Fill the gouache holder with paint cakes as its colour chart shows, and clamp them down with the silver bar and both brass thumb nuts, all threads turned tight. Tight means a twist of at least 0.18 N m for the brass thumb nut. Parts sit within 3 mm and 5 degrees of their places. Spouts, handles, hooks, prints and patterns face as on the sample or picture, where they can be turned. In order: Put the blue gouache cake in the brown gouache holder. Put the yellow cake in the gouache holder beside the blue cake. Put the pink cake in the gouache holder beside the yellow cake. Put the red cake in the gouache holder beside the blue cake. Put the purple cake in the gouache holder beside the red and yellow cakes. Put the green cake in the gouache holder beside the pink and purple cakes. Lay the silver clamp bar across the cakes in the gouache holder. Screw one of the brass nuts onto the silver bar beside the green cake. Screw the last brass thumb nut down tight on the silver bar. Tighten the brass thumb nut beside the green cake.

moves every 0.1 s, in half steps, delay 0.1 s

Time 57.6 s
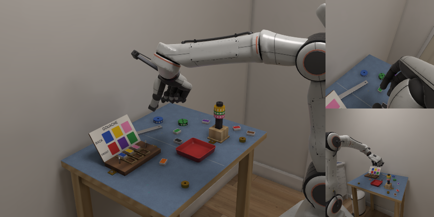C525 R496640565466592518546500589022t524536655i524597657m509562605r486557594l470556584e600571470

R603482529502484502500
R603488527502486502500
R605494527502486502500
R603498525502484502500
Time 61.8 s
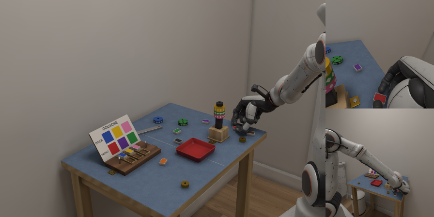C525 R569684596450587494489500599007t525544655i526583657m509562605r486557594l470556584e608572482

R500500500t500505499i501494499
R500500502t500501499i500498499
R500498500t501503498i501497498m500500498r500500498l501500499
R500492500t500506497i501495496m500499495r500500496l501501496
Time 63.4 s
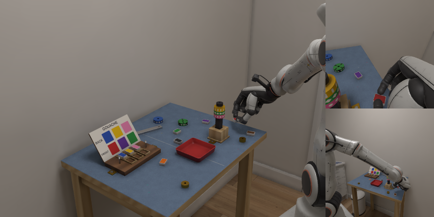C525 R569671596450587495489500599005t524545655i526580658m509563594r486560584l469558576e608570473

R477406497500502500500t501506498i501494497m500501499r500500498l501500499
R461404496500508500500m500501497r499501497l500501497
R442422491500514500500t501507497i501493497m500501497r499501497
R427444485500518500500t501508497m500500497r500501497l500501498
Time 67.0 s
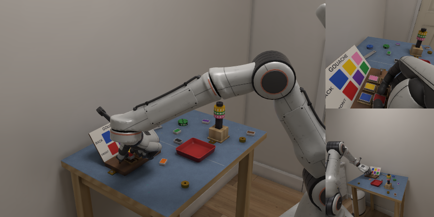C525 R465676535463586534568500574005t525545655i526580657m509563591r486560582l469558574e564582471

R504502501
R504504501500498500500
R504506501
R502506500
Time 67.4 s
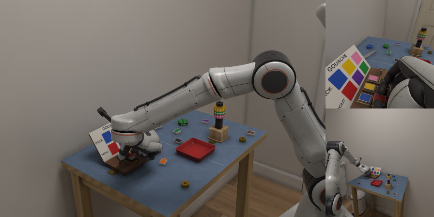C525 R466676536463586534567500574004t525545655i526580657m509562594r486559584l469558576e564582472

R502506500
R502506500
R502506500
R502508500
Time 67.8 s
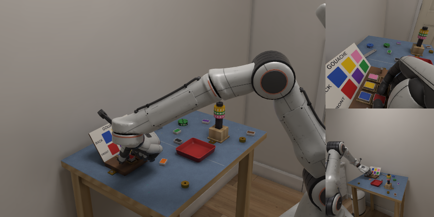C525 R466678536463586534567500574004t525545655i526580657m509562594r486559584l469558576e564582472

R502508500
R502508500r500500501l501500501
Rr500501500l501500500
Rt501506498i501495498m500501499r500501499
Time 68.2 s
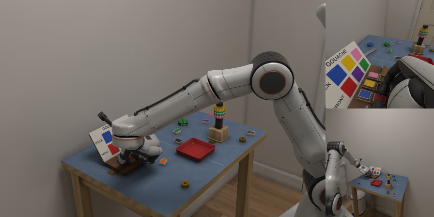C525 R465680536463586534567500574005t525545655i526580657m509563594r486560583l470558576e563582472

Rm500501498r499501498l500500498
Rt501507497i501494497m500501497r499501497l500501498
Rt500505498i500496498m500500498r500500498
R502500502t500501500i500499500m500500501r501500501l500500501
R504496501t500499500i500501500
R504492499t500498500i500502500
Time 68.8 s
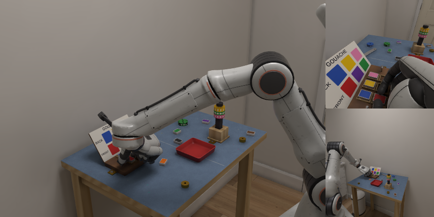C525 R466680536463586534567500574005t525545655i526580658m509563593r486560583l469558575e563582472

R502486500t500497500i500503500
R502480500t500497500i500505500m500499502r500499501l501499501
R503476506498500500500t499493500i498511500m500499507r500497504l501498504
R505470518498498498500t499490499i498514499m500499508r499498506l501498505
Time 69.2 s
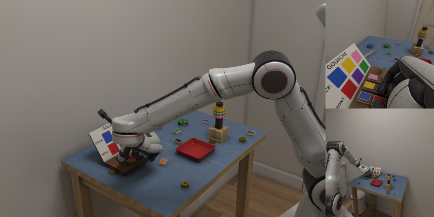C525 R466676536463587534567500574012t525541655i526587657m509562596r487559585l469557577e565581472

R511468533495496495500t499494499m499500508r499499506l500499505
R518474552493496493500t499499499m499500505r500500506l500499505
R527478573493494491500t500502500m500500503r500500503l500500502
R537482585493494491500m500500502r500500503l501500502
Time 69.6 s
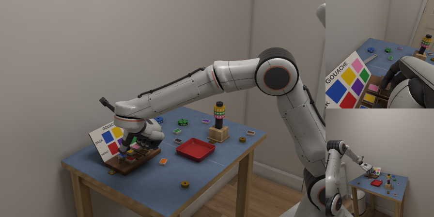C525 R469671547466590528564500577023t524535654i524597657m509562604r486558592l469555583e568580475

R546486588493494491500
R552492587492494489500l501500502
R555496585492494489500
R561498584495494491500
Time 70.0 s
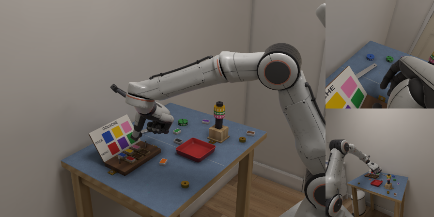C525 R480670566473594520560501580022t524536654i524597657m509562605r486558594l470556585e572579482

R562498578495494491500
R570500574494494489500
R571502570495494491500
R577504567495494491500
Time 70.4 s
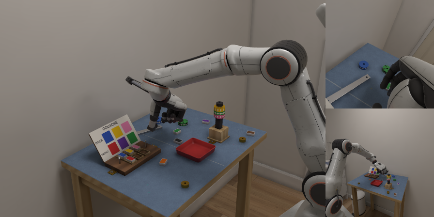C525 R495670582479597513556501583022t524536654i524597657m509562605r486558594l470556585e576578487

R578504563494494489500
R579506557494494489500
R585506554494496489500
R586506548496496488500
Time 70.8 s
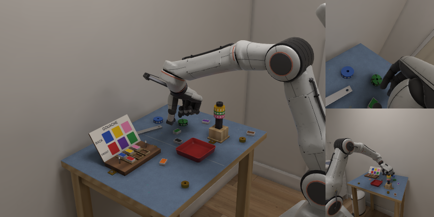C525 R513672595486599507552501586022t524536654i524597657m509562605r486558594l470556585e581578491

R588508545496494488500
R585508538496494488500
R577510531496494488500
R566510524497496490500
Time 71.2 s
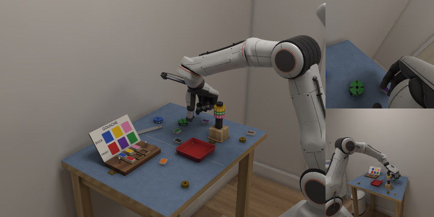C525 R531674603494600502547501588022t524536654i524597657m509562605r486558594l470556585e586577493

R558510520497496490500
R543512516497496492500
R528510512499498494500
R515506506499500496500
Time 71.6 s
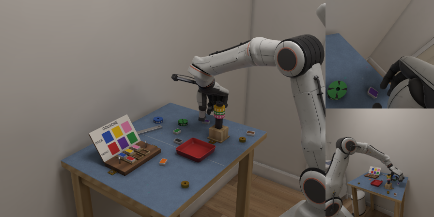C525 R541677607499600499545501589022t524536654i524597657m509562605r486558594l470556585e587578495

hold
hold
R496508513502500500500t500501500i500499500
R494520527504502499500t500505500i500495500
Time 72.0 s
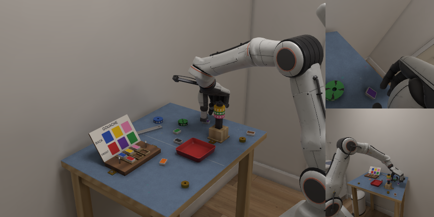C525 R542678608500600500545500589022t524536654i524597657m509562605r486558594l470556585e586578496

R492526526
R490522514i500495500
R492516503t500502500i500495500
R496510501i500495500
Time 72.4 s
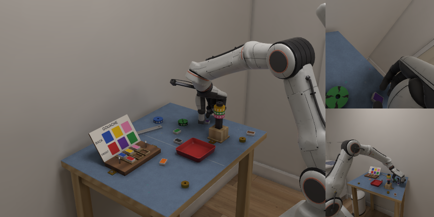C525 R540684612500600500546499589014t524541654i524592657m509562605r486558594l470556585e583581500

R500504500500500500500t500502500i501494500
Rt500503500i501494500
R502498500t500503500i501494499
Rt500503500i500494499
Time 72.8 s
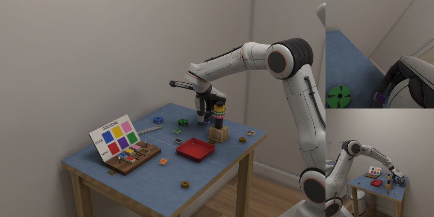C525 R539684613500600500546500589008t524544655i525585657m509562605r486558594l470556585e583581501

R502498500t500504500i500495500
Rt500504500i500495500
R502490500t500501500i500498500
R502482500i501498498r500500499l500500499
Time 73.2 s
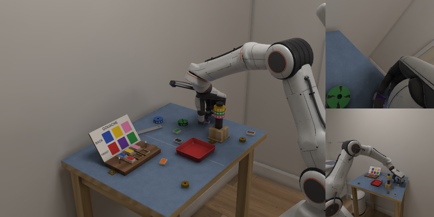C525 R540684613500600500546500589004t524546655i525581658m509562605r486558594l470556585e583581501

R502470500t501504498i501496497m500500496r500500496l500500497
R502464498t501506497i501494497l501500496
R500474498m500500495r500500496l501501496
Rt501507497i501493498m500500495r500500496l501501496
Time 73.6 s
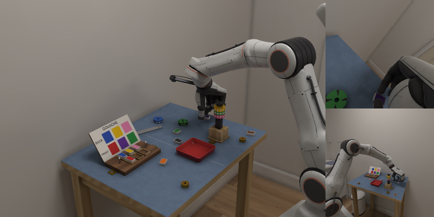C525 R540678613500600501546499589004t524546655i526581657m509562601r486557590l470556581e584580499

Rr500500496l501501496
Rm500500496r500501496
Rm500500496r500501496l500501497
hold
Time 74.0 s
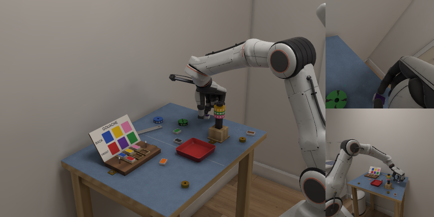C525 R539678613500600500546500589004t524546655i526581658m509562596r486558585l470557577e584580499

R504498499i501493496m500500496r499501496l500501497
hold
Rm500501497r499501497l500501498
hold
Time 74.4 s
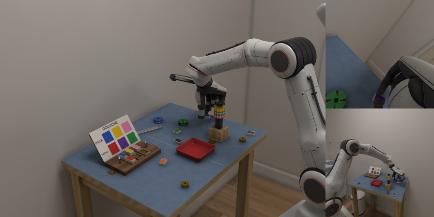C525 R540678613500600500546500589004t525546655i526581657m509563591r486559581l469559573e584580499

Rm500502498r500502498l500501499
hold
R495496491
R482490476500502500500
R468484462500506500500
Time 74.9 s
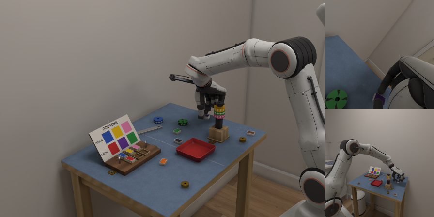C525 R539677611500600500546500589005t525546655i526581657m509564589r486560579l469560572e584580499

R454484450500506500500
R444486440500506500500
R437486431500506500500
R435486429498506500500
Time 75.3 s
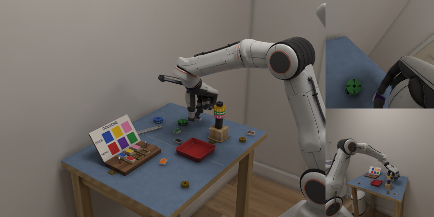C525 R526674598500600501551499586005t525546655i526581657m509564589r486560579l469560572e581579493

R432486425498506500500
R432488427498506500500
R430488426498506500500
R434490427498506500500
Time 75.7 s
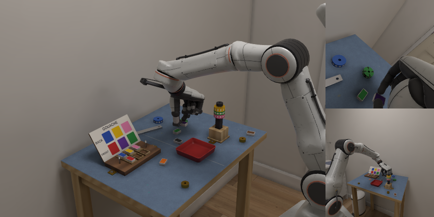C525 R511671582500600501555499584005t525546655i526581657m509564589r486560579l469560572e576580489

R432490425498506500500
R432492425498506500500
R432492427498504500500
R432496427498504500500
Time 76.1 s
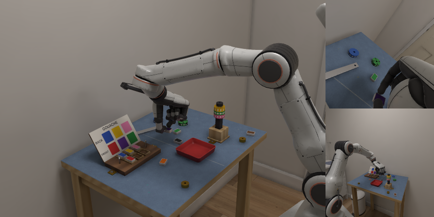C525 R495670566501600502558498581005t525546655i526581657m509564589r486560579l469560572e568582486

R430496426498506500500
R435500431498506502500
R439504432496506503500
R447510441498506500500
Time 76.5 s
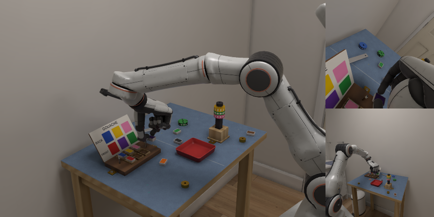C525 R480670551500600501562499578005t525546655i526581657m509564589r486560579l469560572e559587484

R452514449498504500500
R466520465498502502500
R481524479498502502500
R490522487
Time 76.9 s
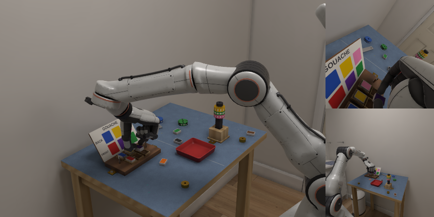C525 R472675542501600501565499576005t525546655i526581657m509564589r486560579l469560572e552592482

hold
hold
R504498501
hold
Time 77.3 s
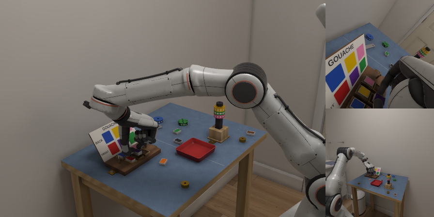C525 R471676542500600501565499576005t525546655i526581657m509564589r486560579l469560572e551592482

R502500502
R502502502
R502504502
R502506500
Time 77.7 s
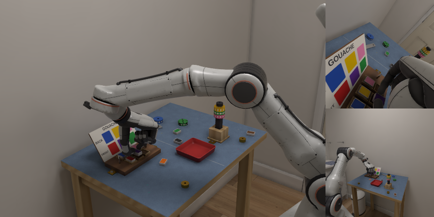C525 R471677542500600500565499576005t525546655i526581657m509564589r486560579l469560572e551592482

R502506500
R502506500
R502506500
R502506500
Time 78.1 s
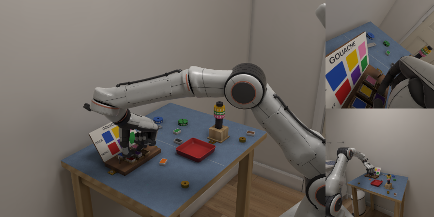C525 R471679542500600500565499576005t525546655i526581657m509564589r486560579l469560572e551593482

hold
R504500499
hold
hold
